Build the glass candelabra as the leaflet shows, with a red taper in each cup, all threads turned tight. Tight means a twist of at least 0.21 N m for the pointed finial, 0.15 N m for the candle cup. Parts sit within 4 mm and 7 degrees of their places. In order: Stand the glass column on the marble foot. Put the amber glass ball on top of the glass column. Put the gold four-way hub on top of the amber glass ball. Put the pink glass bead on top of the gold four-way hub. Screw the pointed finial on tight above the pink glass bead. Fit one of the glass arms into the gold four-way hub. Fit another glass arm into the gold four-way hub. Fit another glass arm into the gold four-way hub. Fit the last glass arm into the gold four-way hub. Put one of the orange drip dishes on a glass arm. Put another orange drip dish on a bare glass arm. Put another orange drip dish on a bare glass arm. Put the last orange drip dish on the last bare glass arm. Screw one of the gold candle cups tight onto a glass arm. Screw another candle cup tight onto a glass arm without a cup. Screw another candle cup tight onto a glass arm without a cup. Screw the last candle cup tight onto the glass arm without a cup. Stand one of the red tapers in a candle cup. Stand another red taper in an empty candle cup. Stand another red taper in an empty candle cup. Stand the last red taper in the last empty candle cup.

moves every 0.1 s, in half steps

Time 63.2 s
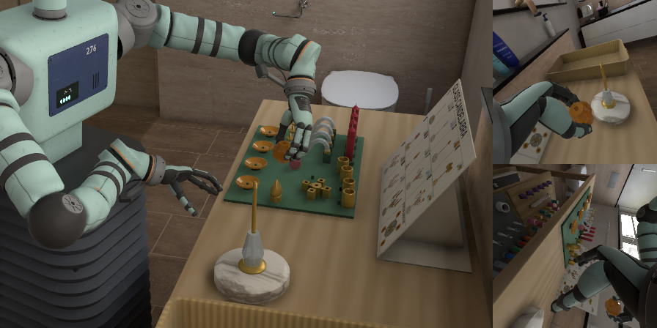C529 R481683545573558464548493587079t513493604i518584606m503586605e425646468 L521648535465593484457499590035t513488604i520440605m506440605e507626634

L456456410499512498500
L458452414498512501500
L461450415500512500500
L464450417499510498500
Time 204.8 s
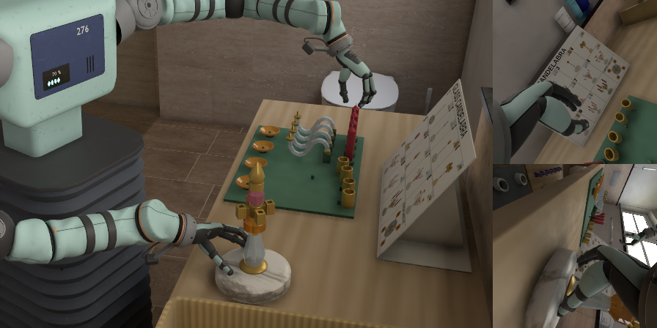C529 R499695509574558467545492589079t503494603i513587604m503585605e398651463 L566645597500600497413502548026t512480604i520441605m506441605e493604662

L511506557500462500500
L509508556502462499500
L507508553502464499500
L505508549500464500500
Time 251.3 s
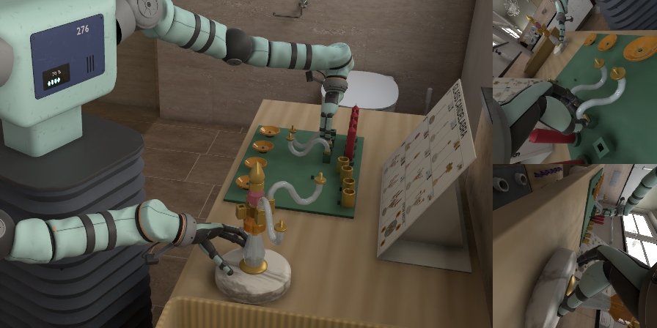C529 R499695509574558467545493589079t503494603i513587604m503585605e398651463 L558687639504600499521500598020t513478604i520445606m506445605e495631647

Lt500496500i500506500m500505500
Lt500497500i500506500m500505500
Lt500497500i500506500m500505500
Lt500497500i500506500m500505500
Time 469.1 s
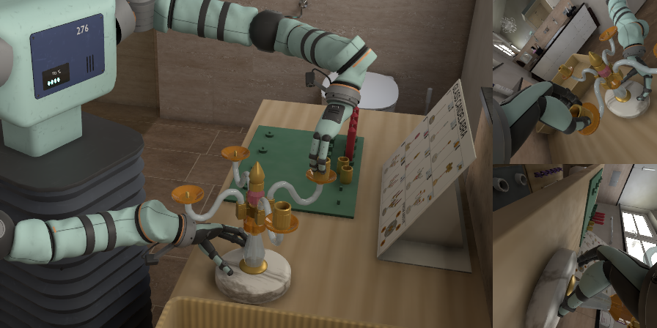C529 R499695509574558468545492589080t502494603i513588604m503585605e398651464 L538643514497600499536502593023t518479604i520444605m504442605e514605598

Lt499501500i500498500m500498500
Lt499502500i500497500m500497500
Lt497509500i500492500m500491500
Lt496510500m501492500
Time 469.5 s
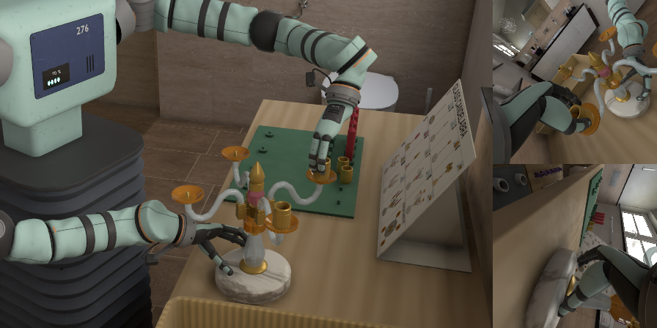C529 R499695509574558468545492589080t502494603i513588604m503585605e398651464 L538643515497600499537502593030t517482604i520440605m504438606e514605598

Lt496507500m501496500
Lt498502500
Lt499500500i500499500
Lm501500500
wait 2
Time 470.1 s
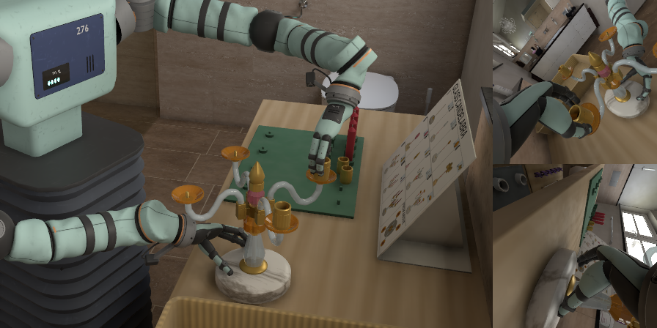C529 R499695509574558468545492589080t502494603i513588604m503585605e398651464 L538643514497600499537502593042t513488604i520434605m505434606e514605598

L500498500502486499500t499501500i500498500m500499500
L500498500502470499500
L500500500502454499500
L500498500503442501500t500497500i499503500m500504500
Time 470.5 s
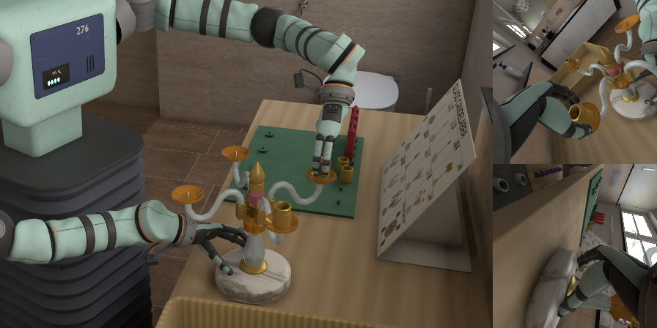C529 R499695509574558468545492589080t502494603i513588604m503585605e398651464 L538643515497600500510500599043t513489604i520433605m505433606e515604603

L499498498501436502500t500495500i499505500m500506500
L499498498500438500500t500495500i500505500e503468523
L500498500500448500500t500495500i500505500m500506500
L500496500500460500500t500496500i500505500m500506500
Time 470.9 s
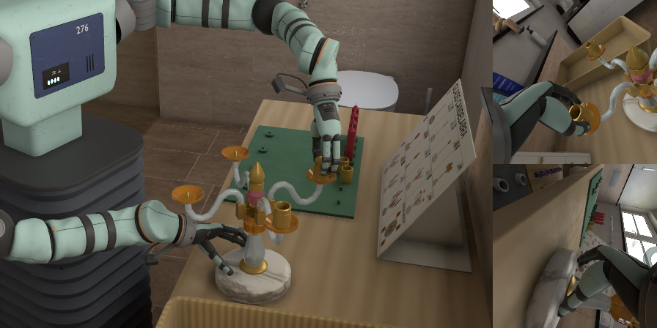C529 R499695509574558468545492589080t502494603i513588604m503585605e398651464 L538643514497600499468500595031t513483605i520439605m505440606e516598608

L499498498500478500500t500496500i500505500m500506500
L499498498t500496500i500505500m500506500
Lt500501500i500505500m500501499
L498498501503502501500t500501500i500505500
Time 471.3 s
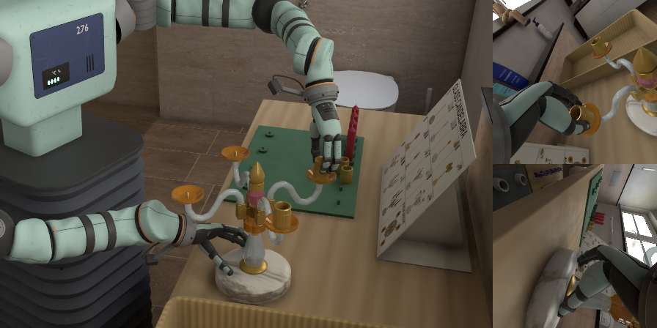C529 R499695509574558468545492589080t502494603i513588604m503585605e398651464 L538643514497600499462500593026t513483605i520444605m505443606e516597608

Lt500497500i500501500m500503499
L500500500500504500500t501486497i499503499m500507498
L500500500498512501500t502478494i499507497m500511496
L500498500500522500500t501479494i499508497
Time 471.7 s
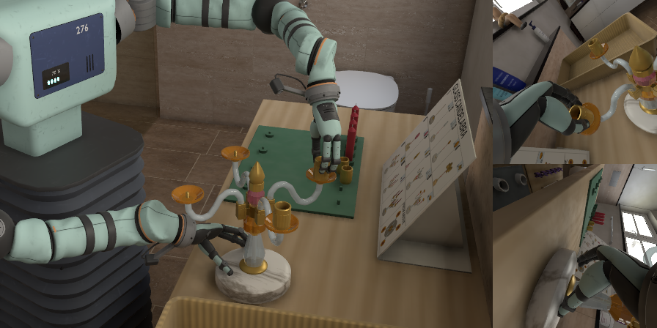C529 R499695509574558468545492589080t502494603i513588604m503585605e398651464 L538643514497600499469500595023t514480604i520445605m506444605e516597608

L500498500499534498500i499509497m499511496
L498498501497542499500
L498498501498542501500t499480494m499511496
L498498501500540500500t498478493i498510497m500512495
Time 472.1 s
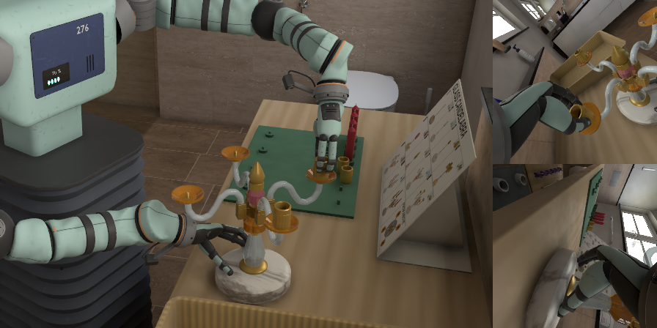C529 R499695509574558468545492589080t502494603i513588604m503585605e398651464 L538643514497600499498501600021t517479604i520445605m504446605e515601606

L497498499500534500500t497476492i498511497m500513495
L497498499500528500500t496474490i498513496m501514494
L498500501500522500500t494474491
L498500501500516500500
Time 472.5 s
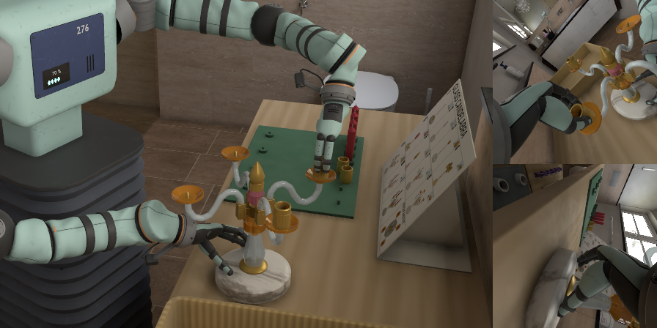C529 R499695509574558468545492589080t502494603i513588604m503585605e398651464 L538643514497600499517501598021t519479604i519445605m505446605e515603603

L496500502500510500500t491474491
L498498501
hold
Lt490474490i499511496m499513494
hold
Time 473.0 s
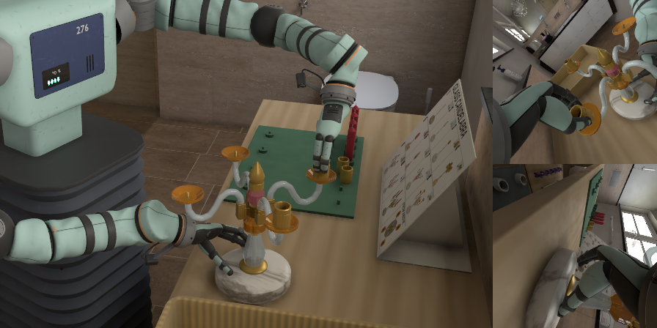C529 R499695509574558468545492589080t502494603i513588604m503585605e398651464 L538643514497600499520502598021t518479605i519446605m505446605e515603602

hold
Lt495487497i500506499m500507498
Lt501500500i500501500m501500500
Lt501501500i500499500m501499500
Lt500502500i499498500m501499500
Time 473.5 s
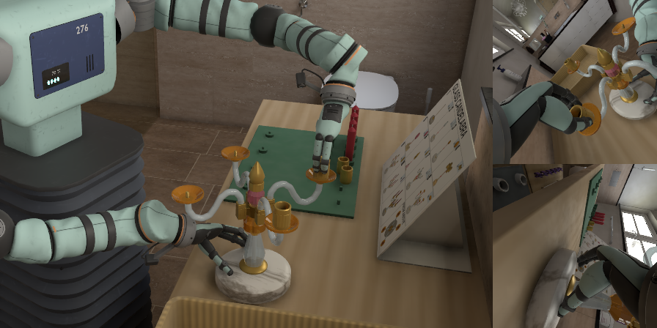C529 R499695509574558468545492589080t502494603i513588604m503585605e398651464 L538643514497600499520501598025t520481605i519444605m506444606e515603602

Lt499502500i499498500m500498500
Lt499502500i500498500m500498500
Lt497507500i500492500m500490500
Lt496506500i501492500
Lt495504500i501493500
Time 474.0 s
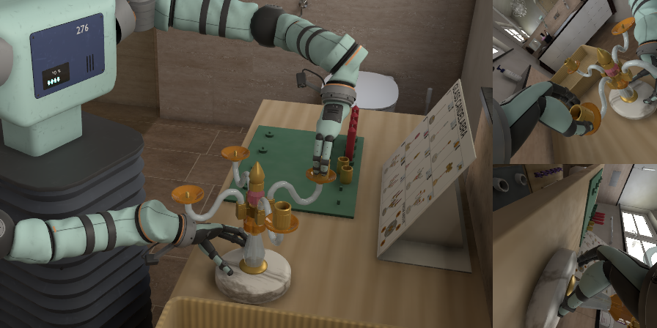C529 R499695509574558468545492589080t502494603i513588604m503585605e398651464 L538643514497600499520501598039t516487605i519436605m506435606e515603602

hold
hold
Lt499500500
hold
Lt499500500
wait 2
L500482500
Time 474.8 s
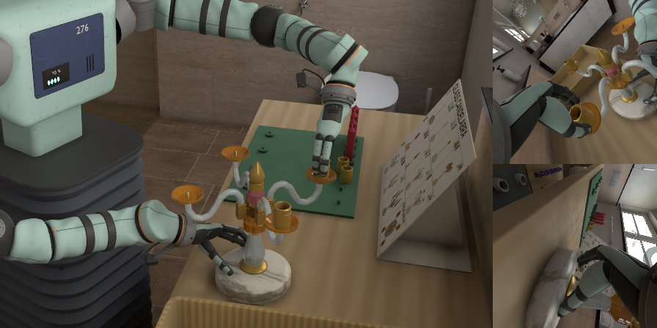C529 R499695509574558468545492589080t502494603i513588604m503585605e398651464 L538642514497600499520501598042t513488605i520434605m506434606e515603602

L500466500t500501500i500499500m500499500
L503454505500496500500
L507452514500490500500
L518474531502478499500
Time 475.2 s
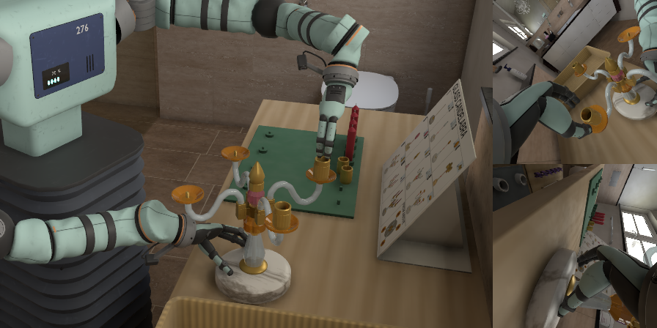C529 R499695509574558468545492589080t502494603i513588604m503585605e398651464 L539633517497600499514501599043t513489605i520433605m506433606e516599604

L528498546502468499500
L533508555500466500500
L534510557500464500500
L534510557500464500500
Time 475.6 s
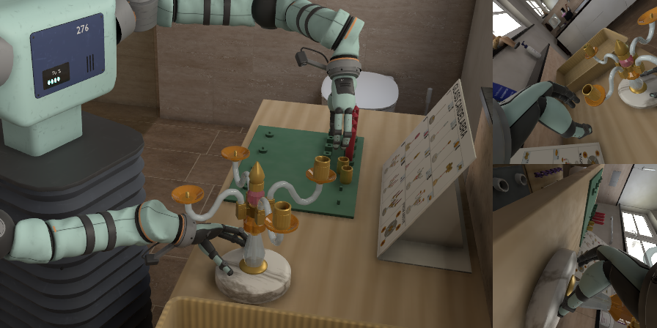C529 R499695509574558468545492589080t502494603i513588604m503585605e398651464 L547635529498600499487501599043t513489605i520433605m506433606e515597616

L532510558500464500500
L530510559500462500500
L531510561502462499500e489482548
L529508561502464499500
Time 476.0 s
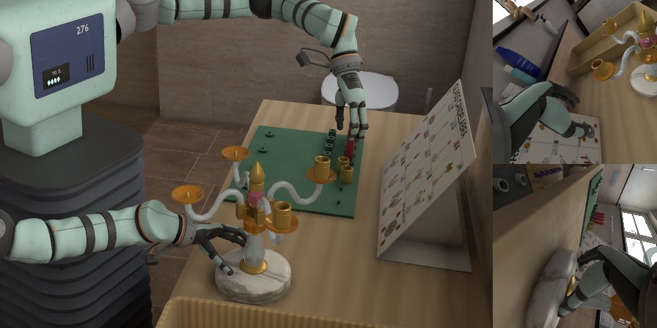C529 R499695509574558468545492589080t502494603i513588604m503585605e398651464 L554638542499600499460501591043t513489605i520433605m506433606e513594628

L526508563500464500500
L524508564500464500500
L524508564502464499500
L522512565502464499500
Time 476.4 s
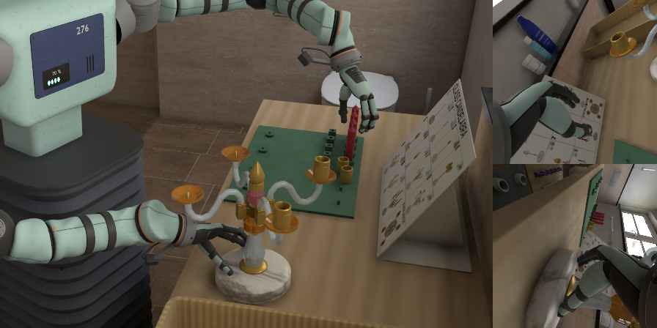C529 R499695509574558468545492589080t502494603i513588604m503585605e398651464 L560640557500600498436501577043t513489605i520433605m506433606e509591638

L520516566502462499500
L518522565503462501500
L516528566503464501500
L514536567502464499500
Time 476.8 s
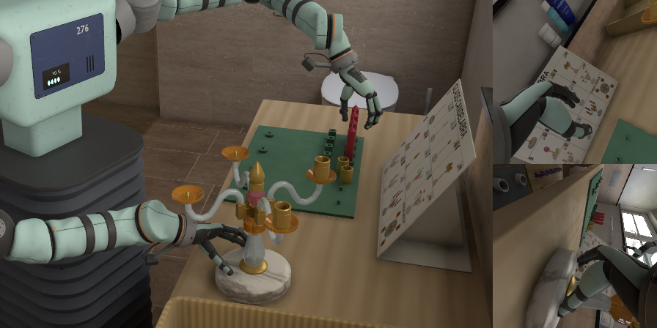C529 R499695509574558468545492589080t502494603i513588604m503585605e398651464 L564646572500600499417500555043t513489605i520433605m506433606e506590646

L510544567500464500500
L508552568500464500500
L508556568502462499500
L507560566502462499500
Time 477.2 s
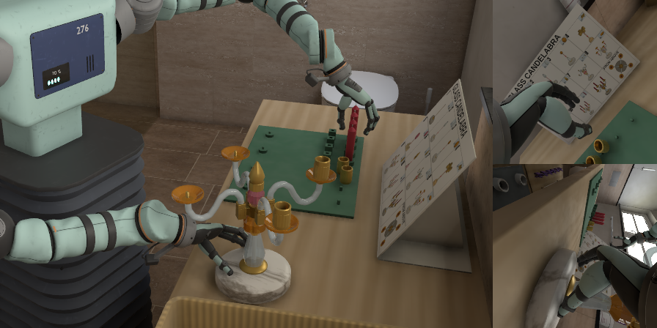C529 R499695509574558468545492589080t502494603i513588604m503585605e398651464 L566659587500600499404500530043t513489605i520433605m506433606e502591651

L506562564502464499500
L504566561502468499500
L504568552502472499500
L502566530502482499500
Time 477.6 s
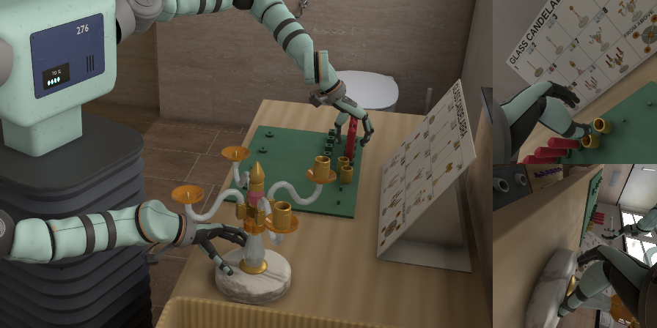C529 R499695509574558468545492589080t502494603i513588604m503585605e398651464 L567674600500600500400500507043t513489605i520433605m506433606e501596653

L498560510
L498546501500498500500e507522487
L499530498
L499512498
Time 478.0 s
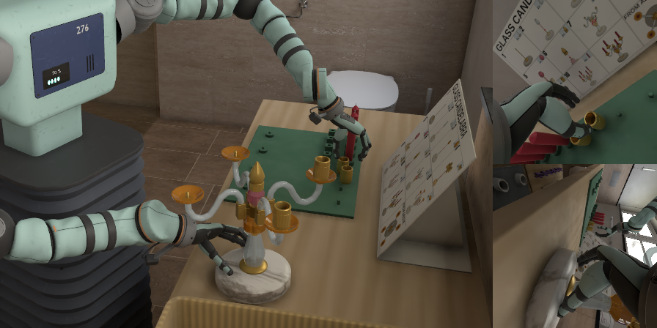C529 R499695509574558468545492589080t502494603i513588604m503585605e398651464 L567683600500600500400500505043t513489605i520433605m506433606e502602651

hold
hold
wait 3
L498496496
hold
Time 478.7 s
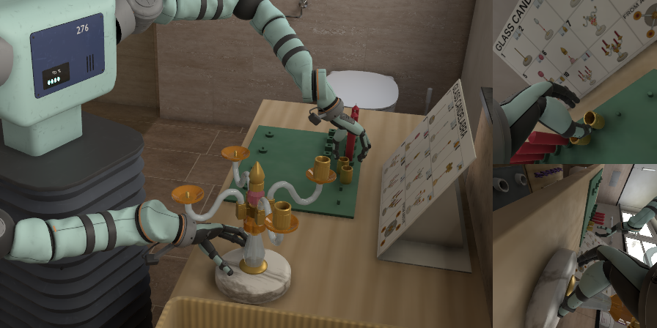C529 R499695509574558468545492589080t502494603i513588604m503585605e398651464 L567683600500600500400500505043t513489605i520433605m506433606e502602651

hold
L499498498
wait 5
L499510498
L499522498
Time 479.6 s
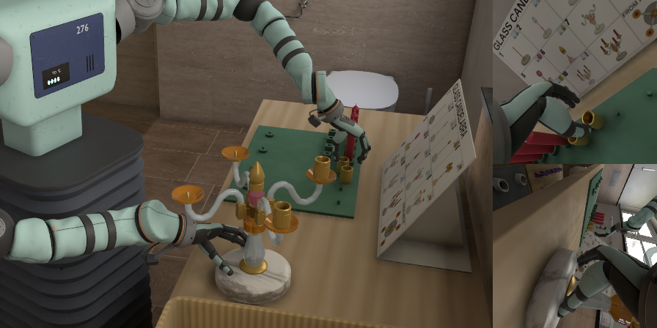C529 R499695509574558468545492589080t502494603i513588604m503585605e398651464 L567685600500600500400500505043t513489605i520433605m506433606e502603650

L499532498500502500500
L499538498
L497534499
L498522501
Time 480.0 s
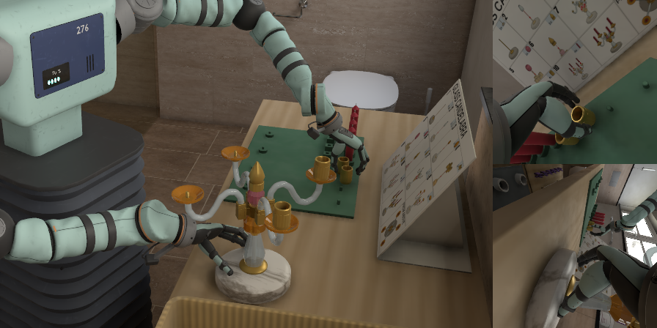C529 R499695509574558468545492589080t502494603i513588604m503585605e398651464 L567693600500600500400500506043t513489605i520433605m506433606e503608649

L500510500
hold
hold
Lt500497500i500503500m500504500
Lt500495500i500505500m500506500
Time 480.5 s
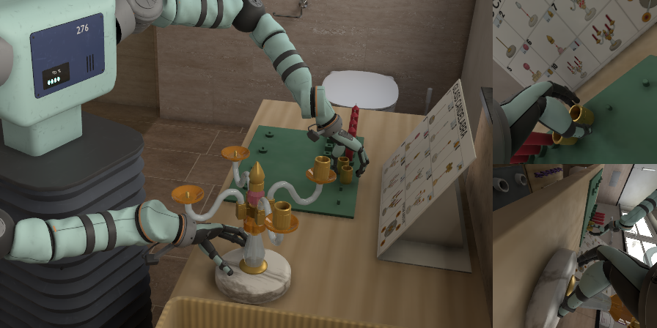C529 R499695509574558468545492589080t502494603i513588604m503585605e398651464 L567694600500600500400500506042t513488605i520433605m506434606e503609648

Lt500495500i500505500
Lt500495500i500505500m500506500
Lt500495500i500505500m500506500
Lt500495500i500505500m500506500
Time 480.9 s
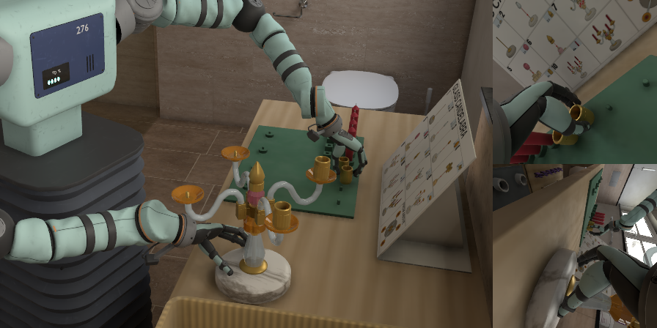C529 R499695509574558468545492589080t502494603i513588604m503585605e398651464 L567694600500600500400500506029t513482605i520440605m506441606e503609648

Lt500495500i500505500m500506500
Lt500500499i500505500m500501499
Li500503500
Lt500490498i500502499m500505498
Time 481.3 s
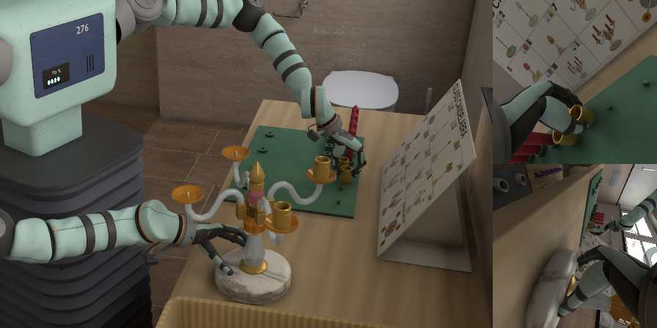C529 R499695509574558468545492589080t502494603i513588604m503585605e398651464 L567694600500600500400500506026t513483605i520444606m506443605e503609648

Lt501482496i499504498m499508497
hold
Lt501485497i499506499
Lt501486497m500508498
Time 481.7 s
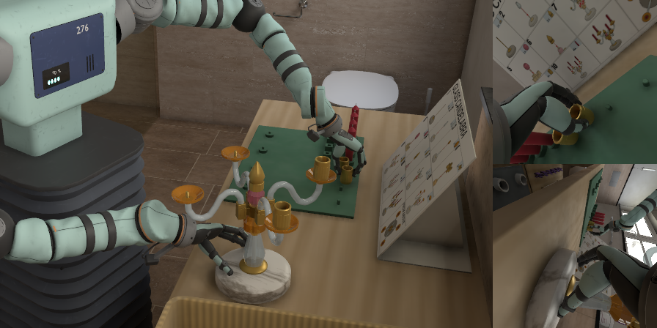C529 R499695509574558468545492589080t502494603i513588604m503585605e398651464 L567694600500600500400500506023t513479604i520444605m505444605e503609648

hold
hold
hold
L499492498
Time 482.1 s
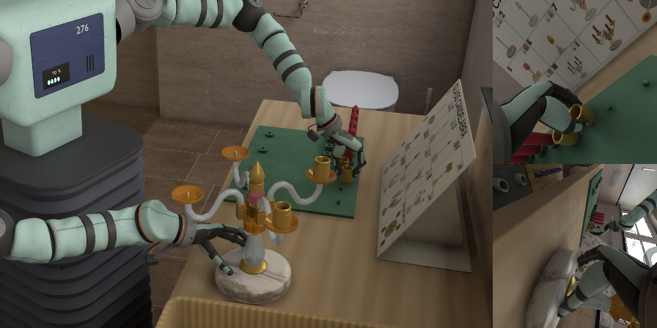C529 R499695509574558468545492589080t502494603i513588604m503585605e398651464 L567694600500600500400500506023t513479605i520444606m505444606e503609648

L499486498
L499480498
L497476499
L497466499
